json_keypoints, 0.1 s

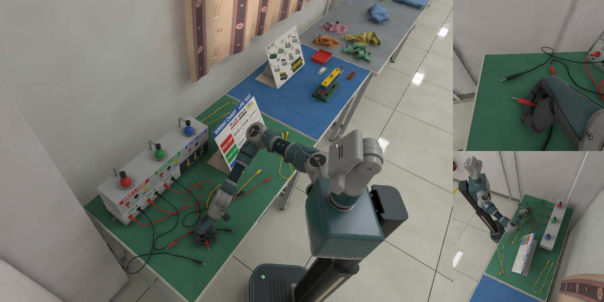R 459 -57 -3, -18 44 -88, 92 39 1, 2, tips 18 33 106, 18 57 108, 6 44 74, -10 41 66, -22 39 59. Base. Camera 403 467 1249, 0 -65 -76, -100 -5 5
{"arm": {"points": [480.2, -110.0, 102.1, 448.5, -61.5, -3.5, 468.9, -52.9, -3.4], "thumb": [17.8, 33.4, 106.2], "index": [18.4, 57.3, 108.1], "middle": [6.3, 43.6, 74.0], "ring": [-9.9, 40.6, 66.0], "little": [-21.7, 39.3, 59.5]}, "base": [0.0, 0.0, 0.000]}

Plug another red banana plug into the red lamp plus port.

{"arm": {"points": [479.4, -110.5, 100.6, 448.5, -61.8, -5.1, 466.9, -54.0, -5.0], "thumb": [18.8, 40.4, 102.2], "index": [20.4, 51.4, 104.1], "middle": [6.3, 43.7, 71.0], "ring": [-9.9, 40.6, 63.0], "little": [-20.7, 39.3, 56.5]}, "base": [0.1, 0.1, 0.000]}
